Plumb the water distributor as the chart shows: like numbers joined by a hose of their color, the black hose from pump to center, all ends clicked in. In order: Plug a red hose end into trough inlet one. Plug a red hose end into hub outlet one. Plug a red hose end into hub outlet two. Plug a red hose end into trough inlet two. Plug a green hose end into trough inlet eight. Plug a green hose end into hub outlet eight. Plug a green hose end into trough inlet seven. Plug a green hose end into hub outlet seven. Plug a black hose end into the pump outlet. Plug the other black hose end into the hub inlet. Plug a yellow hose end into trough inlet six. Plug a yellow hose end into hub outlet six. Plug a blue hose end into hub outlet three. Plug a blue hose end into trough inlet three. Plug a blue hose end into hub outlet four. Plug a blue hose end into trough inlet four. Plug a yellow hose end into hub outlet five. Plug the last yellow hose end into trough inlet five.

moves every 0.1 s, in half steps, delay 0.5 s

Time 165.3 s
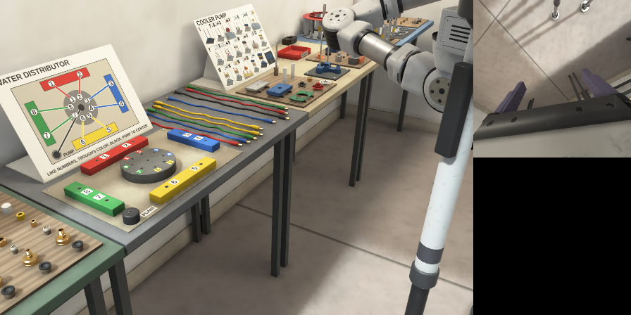C528 R652601558500600499415500448110e569574565

hold
R500496500
R500482500e500482500
R500466500e500464500
R500452500e500452500
R500446500e502448499
R500448500e502452499
R500458500e500460500
R500462500e500462500
R500462500e500462500
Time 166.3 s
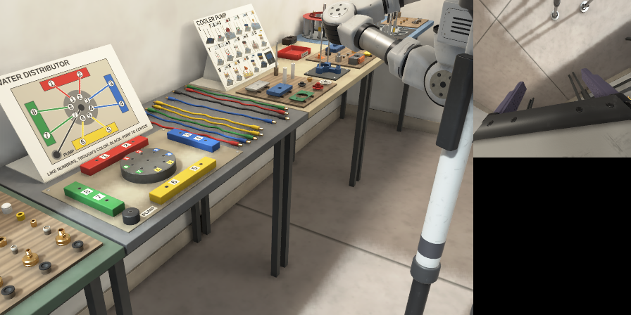C528 R652596558500600499415500448110e569570565

R500466500e500464500
R500474500e498470501
hold
hold
hold
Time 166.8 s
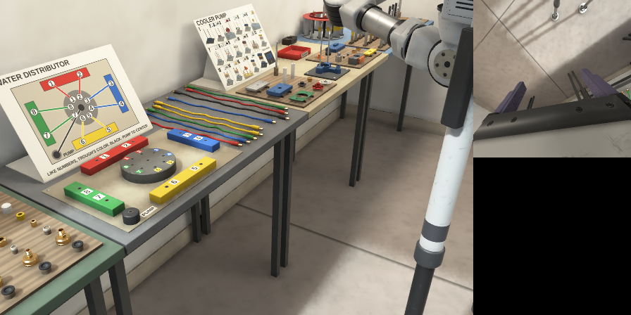C528 R652583558500600499415500448110e569558565

hold
hold
B502499501
R500500500 B509497506
B522492515
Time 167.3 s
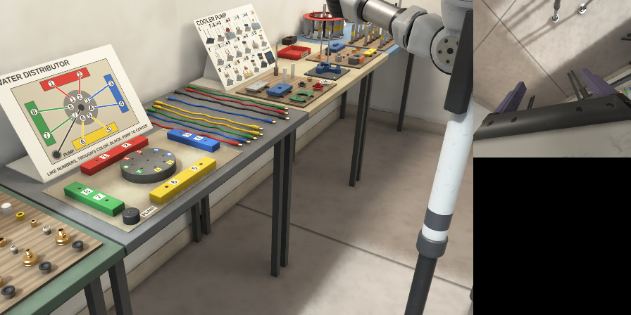C528 R652579558500600499415500448110e569553565

B536487525
B547483532
B555481537
B558480539
B557480539
B552482536
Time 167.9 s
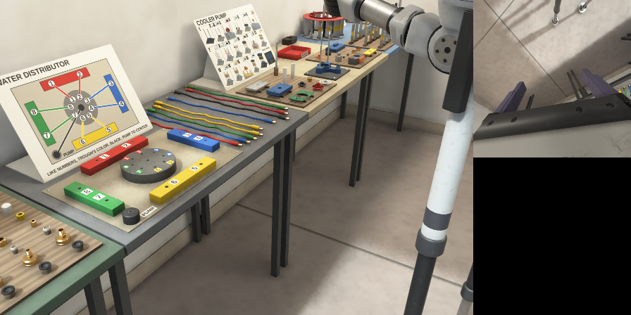C528 R650579561500600500416500446110e565552568

B543485530
B531489522
B518494513
hold
hold
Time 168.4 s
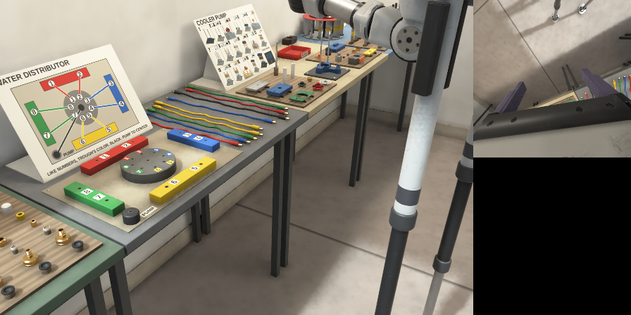C528 R626579590501600499423500436110e542552584

hold
hold
hold
hold
hold
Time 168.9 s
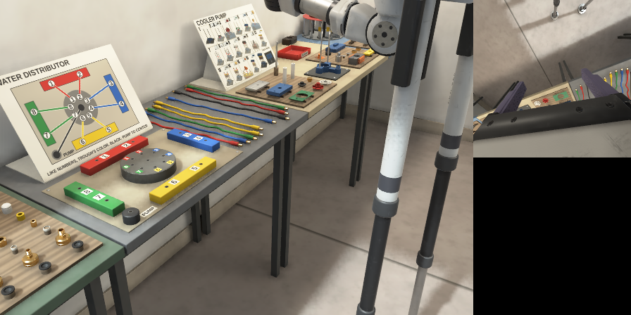C528 R612579603501600499428500430110e529553591

R460522491495498496460e450502445
R420544481491496489460e408502384
R398554475489494485460e399502348
R400552474488496486500e420502348
R402552478488496486460e438532360
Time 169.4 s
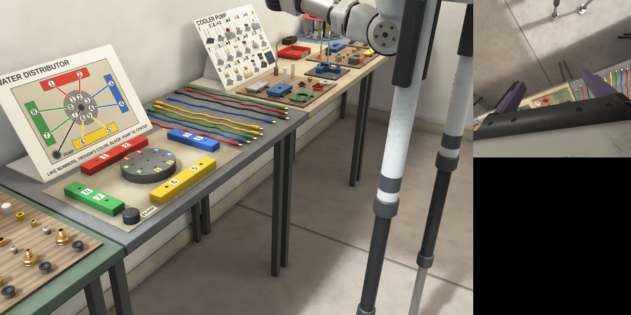C528 R612579602501600500428500431110e529552591

R402552478488494486460e455542369
R401552476488494486460e466544372
R401552476489494488469e479538378
R403552475489496488500e490520386
R404552477489496488500e497522403
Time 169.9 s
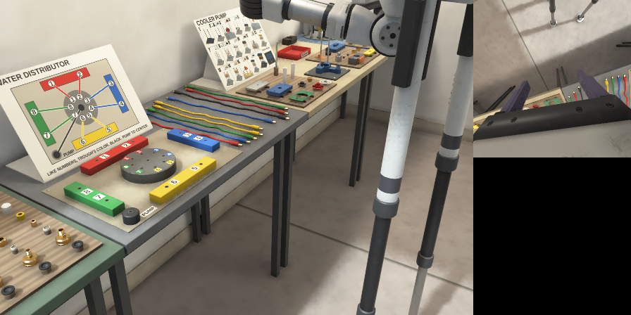C528 R594589598510599493430501428086e511553564

R402550478489494488500e502510411
R404554477489494488500e507502427
R401552476489496488500e507514443
R402550478489496488500e506506455
R404552477489494488500e506492467
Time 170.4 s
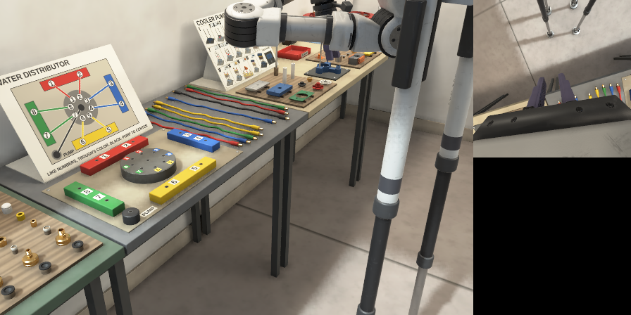C528 R569603592523596483434503425026e503564531

R404552477489494488500e503496482
R401550476489496488500e501488495
R402550478489496488500e499494505
R404552477487496489500e497494518
R405552479489496488500e495494531
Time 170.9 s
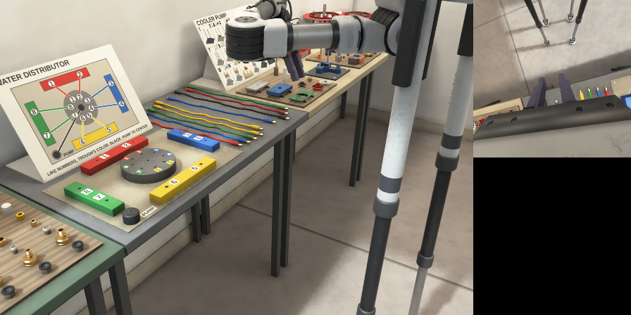C528 R543617586536590475438503422026e504567512

R403550480489496488500e493498541
R402548478489496488500e492506551
R402548478487496489500e493522560
R408548481488496491500
R444530491494498494500e496524546
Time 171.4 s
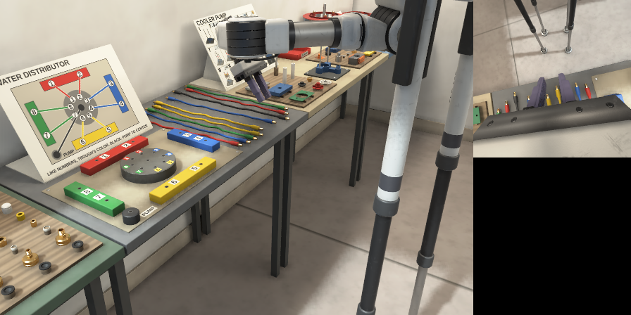C528 R518630579548582468442502418026e504565511

R480510498e499498522
hold
hold
R501500502498500501500
hold
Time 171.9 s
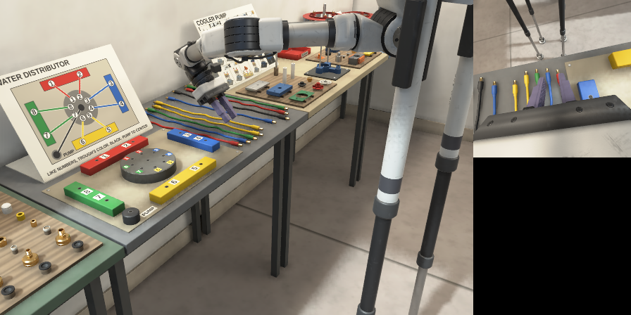C528 R492643574559572463446501416026e503570525

hold
hold
R516526491502498499496
R530548480503496498500
R534556478503496498500
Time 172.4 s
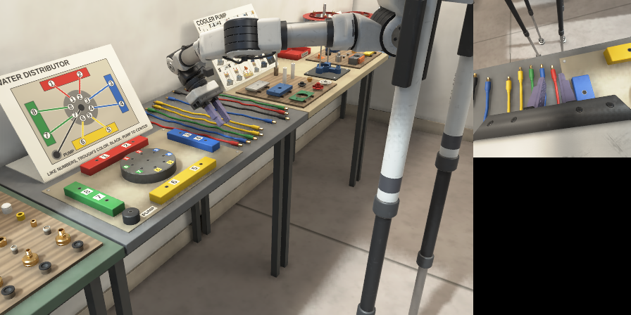C528 R489645573560571462446500416026e503570527

R525550483502496499506
R515542489
R509534495e501512502
R503518498e501504502
Re499502503
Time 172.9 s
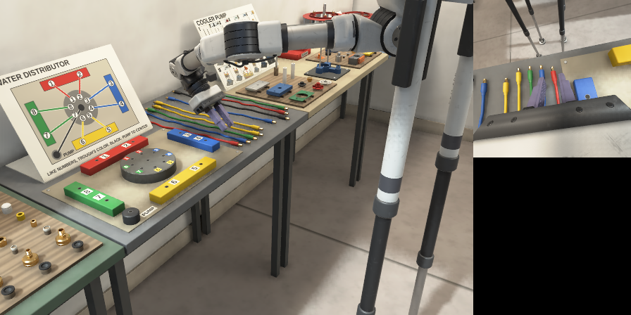C528 R493650571560571464447501415026e503572524

hold
R500500500500500500478
hold
hold
hold
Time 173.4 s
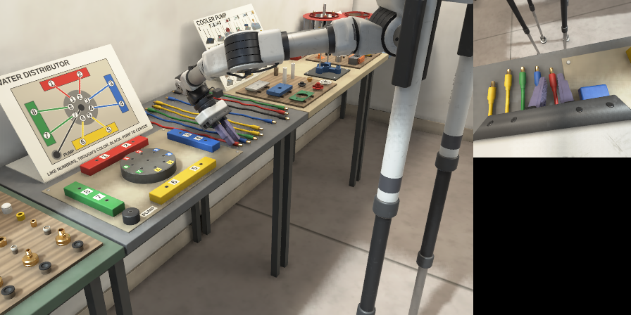C528 R497659569561571465449502414022e504577522

hold
hold
hold
hold
R499458503501502506500
R499418505501504513500
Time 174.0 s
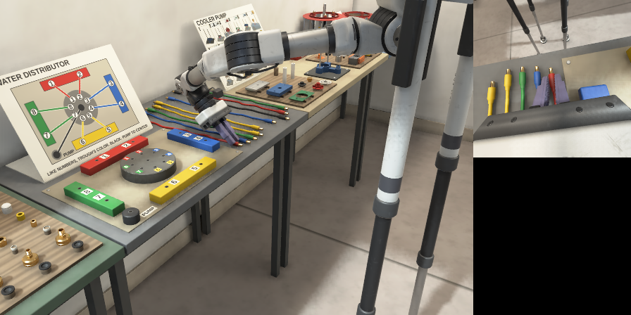C528 R497659569561571465449502414012e504577522

R497414506501506525500e500416477
R499438505500508532500
R498450508499510535500
R496454509500510537500
R496454509502510536500
R494454510502510536500
R494454510500510537500
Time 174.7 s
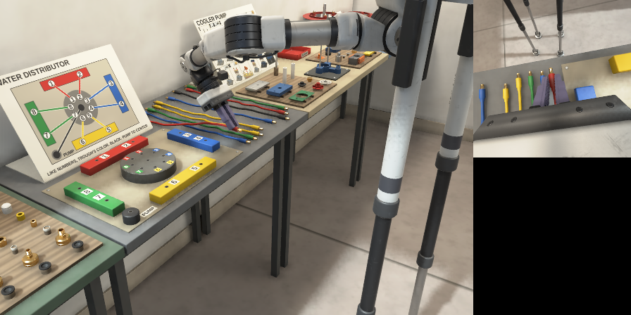C528 R496645570550578464446495416012e503566518

R496454509500512537500
R497452511500512537500e512458493
R494452510500510537500e508472491
R492452509500510537500e505488488
R492454509503510537500e508484493
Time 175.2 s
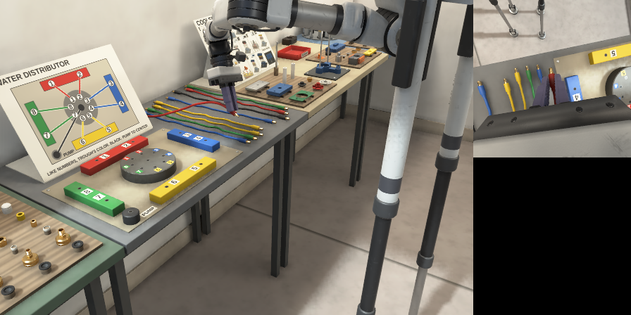C528 R495633572518590461443477421012e506549514

R490454506503508537500e511472496
R485454506503508537500e509480495
R480454505503508537500e505494488
R476458502505508536500
R467460498507506537500
